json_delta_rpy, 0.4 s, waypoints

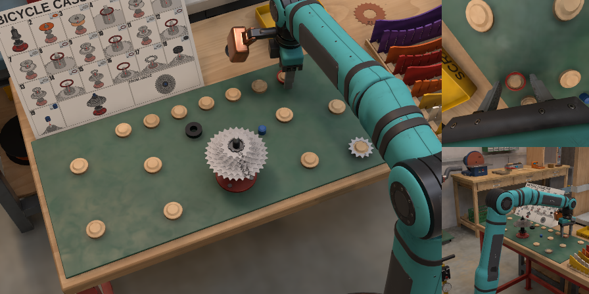R 719 58 23, 0 0 -100, -99 12 -1, 59. Camera -157 408 1143, 53 -11 -84, -24 -97 -2

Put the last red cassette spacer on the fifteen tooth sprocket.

{"arm": {"position": {"x": -0.2, "y": 0.6, "z": -2.1}, "rotation": {"roll": 0.4, "pitch": 0.2, "yaw": 0.0}, "grip": 0.18}}
